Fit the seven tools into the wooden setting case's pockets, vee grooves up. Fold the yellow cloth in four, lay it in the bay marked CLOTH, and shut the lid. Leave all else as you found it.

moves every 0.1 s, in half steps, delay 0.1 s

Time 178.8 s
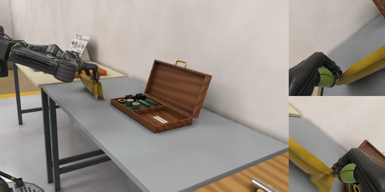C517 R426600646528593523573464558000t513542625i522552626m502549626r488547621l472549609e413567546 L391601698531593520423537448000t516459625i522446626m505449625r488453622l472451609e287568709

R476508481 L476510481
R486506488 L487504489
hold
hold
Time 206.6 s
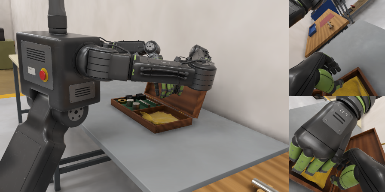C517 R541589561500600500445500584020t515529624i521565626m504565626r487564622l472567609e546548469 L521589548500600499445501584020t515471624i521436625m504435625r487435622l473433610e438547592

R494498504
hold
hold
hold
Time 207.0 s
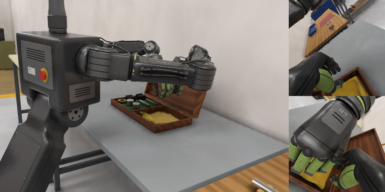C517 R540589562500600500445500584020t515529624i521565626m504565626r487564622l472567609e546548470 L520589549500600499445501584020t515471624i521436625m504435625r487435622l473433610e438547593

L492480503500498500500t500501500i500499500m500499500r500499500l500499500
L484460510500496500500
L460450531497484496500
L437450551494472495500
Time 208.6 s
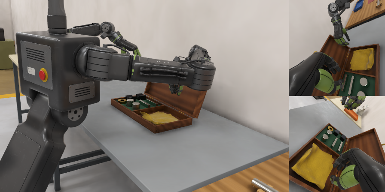C517 R540589562500600500445500584020t515529624i521565626m504565626r487564622l472567609e546548470 L482564604521598503404520521022t515472624i521435625m504434625r487434622l473432610e375538613

L455478591502466492500e449494490
L455478591503466490500e450494489
L455478591504466491500e461494489
L455480591504466493500
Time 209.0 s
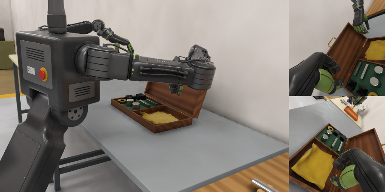C517 R540589562500600500445500584020t515529624i521565626m504565626r487564622l472567609e546548470 L473560625526596510403526497022t515472624i521435625m504434625r487434622l473432610e364537611

L455476591504466491500
L456478590504468491500
L456478590503468490500
L455478591503466490500
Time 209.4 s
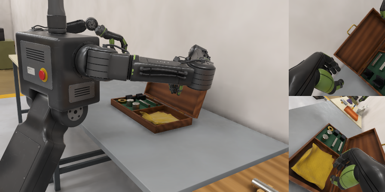C517 R540589562500600500445500584020t515529624i521565626m504565626r487564622l472567609e546548470 L465556643528594518408532477022t515472624i521435625m504434625r487434622l473432610e359537610

L456478590504466491500
L456478590504466493500e498494499
L456478590502466492500e504492502
L456478590504466491500e504492500
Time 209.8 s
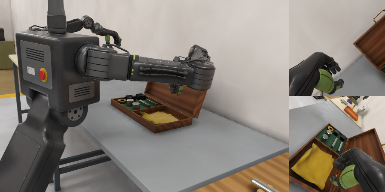C517 R540589562500600500445500584020t515529624i521565626m504565626r487564622l472567609e546548470 L456552664529592526419538455022t515472624i521435625m504434625r487434622l473432610e356537609

L456480588504466491500
L456476588504466491500
L458472589504468491500
L458478589504468491500
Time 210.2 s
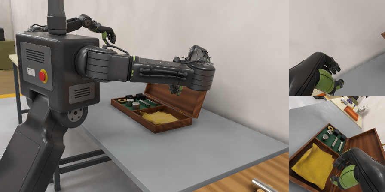C517 R540589562500600500445500584020t515529624i521565626m504565626r487564622l472567609e546549470 L446547685527590535436544437022t515472624i521435625m504434625r487434622l473432610e358536609

L460480585504468491500
L464480576504470493500
L473484554503478495500
L484488532502486496500
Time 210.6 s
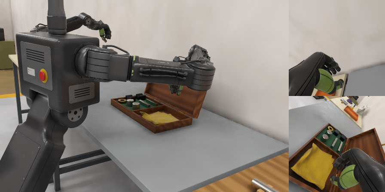C517 R540589562500600500445500584020t515529624i521565626m504565626r487564622l472567609e546549470 L437543706524587543457549424022t515472624i521435625m504434625r487434622l473432610e367535612

L493492514
hold
hold
hold
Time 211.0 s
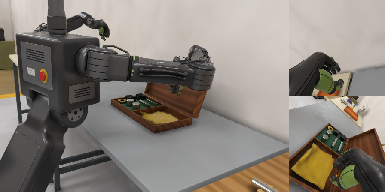C517 R540589562500600500445500584020t515529624i521565626m504565626r487564622l472567609e546549470 L436542709523587544460550423022t515472624i521435625m504434625r487434622l473432610e369534612

hold
hold
L501498494
L504496493
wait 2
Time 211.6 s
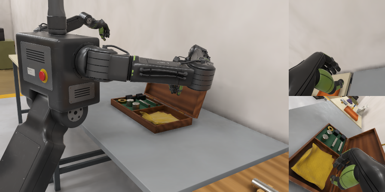C517 R540589562500600500445500584020t515529624i521565626m504565626r487564622l472567609e546549470 L436542709523587544460550423022t515472624i521435625m504434625r487434622l473432610e369534612

hold
B499499498
B497494490
B492486476
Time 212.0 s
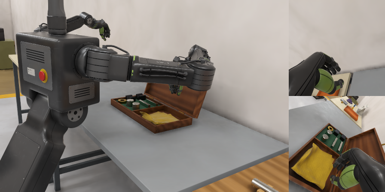C517 R540589561500600500446500584020t515529624i521565626m504565626r487564622l472567609e546549469 L437542709523587544460550423022t515472624i521435625m504434625r487434622l473432610e369534612

B487478462
B482470449
B478464439
B475461431
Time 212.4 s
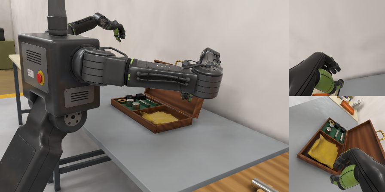C517 R554589528500600500459500591020t515529624i521565626m504565626r487564622l472567609e545549435 L474542689529587540449550430022t515472624i521435625m504434625r487434622l473432610e392534604

B474459428
B473459427
B474461431
B477464437
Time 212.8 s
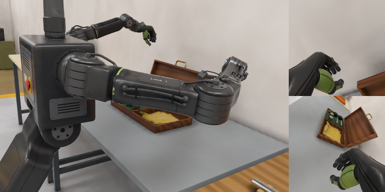C517 R564589477500600500480500598020t515529624i521565626m504565626r487564622l472567609e535549389 L521542652537587533435550443022t515472624i521435625m504434625r487434622l473432610e422534587

B481469446
B485476457
B490484470
B496492486
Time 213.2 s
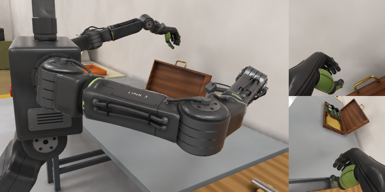C517 R564589445500600500493499600020t515529624i521565626m504565626r487564622l472567609e525549363 L545541623541587528428550452022t515472624i521435625m504434625r487434622l473432610e439534573

hold
hold
hold
hold
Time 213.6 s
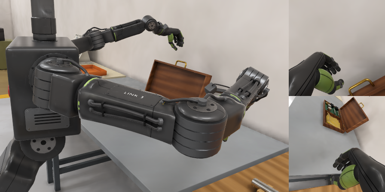C517 R564589446500600500493500600020t515529624i521565626m504565626r487564622l472567609e524549362 L546543625541587527427550452022t515472624i521435625m504434625r487434622l473432610e440534572

hold
hold
hold
L498500499
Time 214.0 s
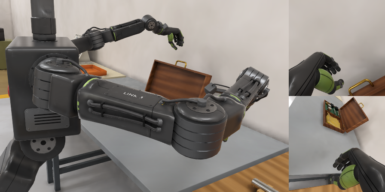C517 R564589445500600500494500600020t515529624i521565626m504565626r487564622l472567609e524549361 L546542623542587528428550452022t515472624i521435625m504434625r487434622l473432610e440534573

hold
hold
L498506495
L501518494
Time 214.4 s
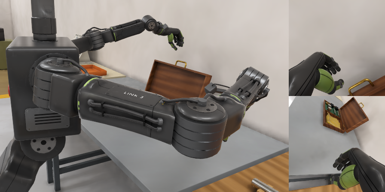C517 R564589445500600500494500600020t515529624i521565626m504565626r487564622l472567609e524549362 L546542624542587527428550452022t515472624i521435625m504434625r487434622l473432610e439534573

L502536492
L505550489500502500500
L504548491
L501532494
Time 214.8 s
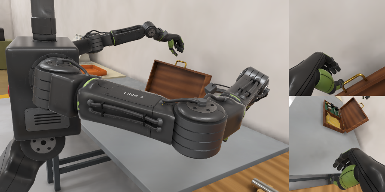C517 R564589445500600500494500600020t515529624i521565626m504565626r487564622l472567609e524549362 L547551622542587527427550453022t515472624i521435625m504434625r487434622l473432610e438538573

L499514493
L498502495
hold
hold
hold
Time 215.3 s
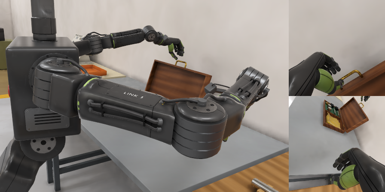C517 R564589445500600500494500600020t515529624i521565626m504565626r487564622l472567609e524549362 L547555622542587527427550453022t515472624i521435625m504434625r487434622l473432610e438540573

hold
L506504492
L515514487
L521520486
L522522487
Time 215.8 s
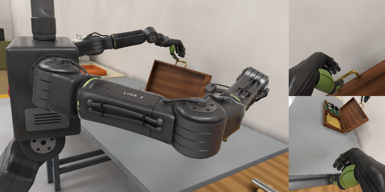C517 R564589445500600500494500600020t515529624i521565626m504565626r487564622l472567609e524549362 L549557621542587527427550453022t515472624i521435625m504434625r487434622l473432610e439540573

L517522493
L512520499
L508516502
L504514502
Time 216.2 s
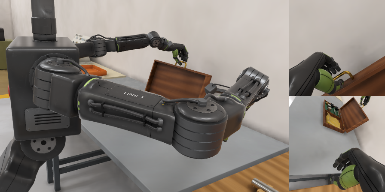C517 R564589445500600500494500600020t515529624i521565626m504565626r487564622l472567609e524549362 L553562620542587527427550453022t515472624i521435625m504434625r487434622l473432610e443542572

L502506501
hold
hold
Lt500496500i500504500m500504500r500505500l500505500
hold
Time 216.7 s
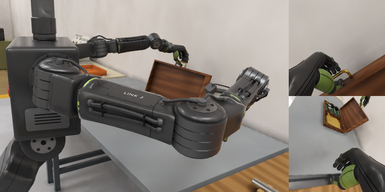C517 R564589445500600500494500600020t515529624i521565626m504565626r487564622l472567609e524549361 L554564621542587527427550453021t515471624i521435625m504434625r487434622l473432610e444543571

Li500504500m500504500r500505500l500506500
Lt500497500i500504500m500504500r500505500l500506500
Lt500497500i500504500m500504500r500505500l500506500
Lt500497500i500505500m500504500r500505500l500506500
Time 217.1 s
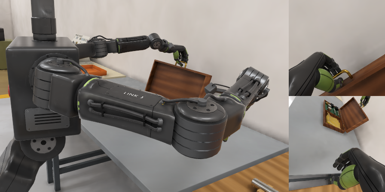C517 R564589445500600500494500600020t515529624i521565626m504565626r487564622l472567609e524549361 L554564621542587527427550453013t515467624i521439625m504439625r487440622l473439610e444543571

Lt500497500i500505500m500505500r500506500l500506500
Lt500497500i500505500m500504500r500505500
Lt500497500i500505500m500505500r500504500
Lt500496500i500504500m500505500
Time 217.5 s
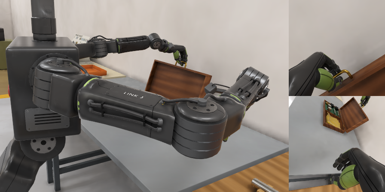C517 R564589445500600500494500600020t515529624i521565626m504565626r487564622l472567609e524549361 L554564621542587527427550453002t515463624i521446625m504445625r487448622l472446610e444543571

Lt500499500i500502500m500502500r500502500l500501499
Lt501487495i499507497m501502498r500503500l500502499
Lt503476489i499512494m501504497
Lt503471485i499515492m501505496r501506497l501502500
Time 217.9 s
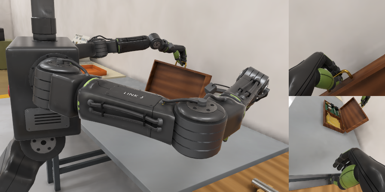C517 R564589445500600500494500600020t515529624i521565626m504565626r487564622l472567609e524549361 L554564621542587527427550453000t515461624i521449625m504449625r487449622l472447609e444543571

Lt504470484i499516492m500505497r501506497
Lt505468482i499517491m500505497l502503499
Lt506466480i501519490m500505497l503504498
Lt505466480m500506498r501505498
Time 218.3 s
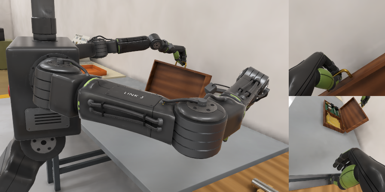C517 R564589445500600500494500600020t515529624i521565626m504565626r487564622l472567609e524549361 L554564621541587527427550453000t515458623i520451624m504452622r487452622l471447610e444543571

Lt505466480
L495490493i499519490
L481484484t505465480i499520490m501505497r502506497
L462478472
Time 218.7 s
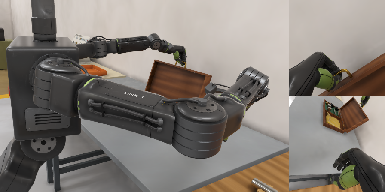C517 R564589445500600500494500600020t515529624i521565626m504565626r487564622l472567609e524549361 L554564621542587527427550454000t515458623i520451624m504453622r487452622l471447609e443543572

L439474456m501505497e429490521
L419470442i499521489r501505498l504503499
L410476438
L412486439t506464479
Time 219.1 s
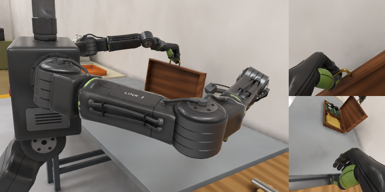C517 R564589445500600500494500600020t515529624i521565626m504565626r487564622l472567609e524549361 L542561613542586528427550454000t515458623i520451625m504453622r488452622l471447609e428542576

L412496439m501505497
L413504437
L414512439
L416520440
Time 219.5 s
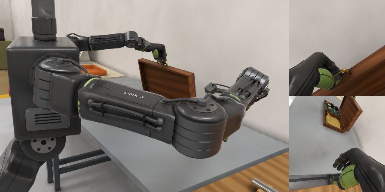C517 R564589445500600500494500600020t515529624i521565626m504565626r487564622l472567609e524549361 L523561601542586528427551454000t515458623i520451625m504454622r488453622l472447609e408542577

L418530441
L419538442
L424546447
L427552448
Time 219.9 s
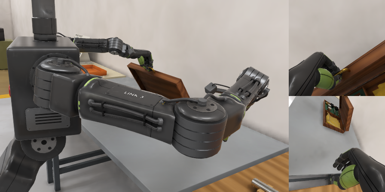C517 R564589445500600500494500600020t515529624i521565626m504565626r487564622l472567609e524549361 L506570590542586528427551454000t515458623i520451625m504454622r488453622l472447609e391541573

L433562451l502503499
L437568455m500506497e462498481
L443576458
L449582463
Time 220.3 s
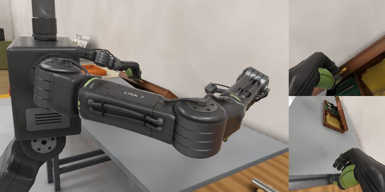C517 R564589445500600500494500600020t515529624i521565626m504565626r487564622l472567609e524549361 L493584581542586528427551454000t515458623i520451625m504453622r488452622l472447609e379539568

L455584469
L463580475
L472566480
L478554485
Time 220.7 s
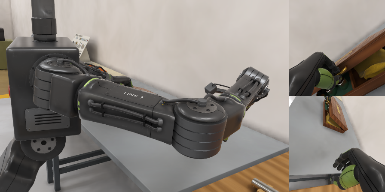C517 R564589445500600500494500600020t515529624i521565626m504565626r487564622l472567609e524549361 L485601576543586529427552455000t515459623i520451625m503453623r488452622l472446609e378540568

L482548487
L484546488493498501500
L487542491m502507495r501506497
L488534492
